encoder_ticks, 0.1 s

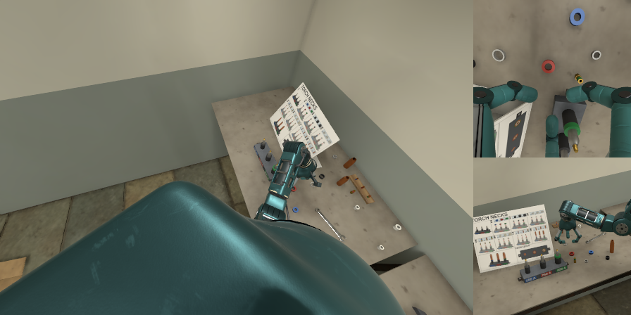R joints -25 21 88 -37 -92 -117, 507 126 104, 0 0 -100, -70 71 0, 43, tips 0 -30 136, 26 15 137, -26 15 137. Torso joints 804. Base. Camera 74 53 834, 34 40 -85, 76 -65 0
1763,2289,3046,1625,998,718,43,0,-30,136,26,15,137,-26,15,137,804,0,0,2048

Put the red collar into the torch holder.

1785,2288,2954,1609,1035,824,44,0,-30,136,26,14,137,-25,15,136,804,0,0,2048
